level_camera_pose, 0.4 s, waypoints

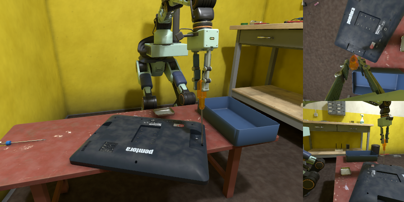R 175 183 638, 2 99 -15, -42 14 89, 32. Camera 443, 0 36 93, 100 1 0
R544546410502599485458514589032

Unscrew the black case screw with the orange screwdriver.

R545546408502599485405506531000
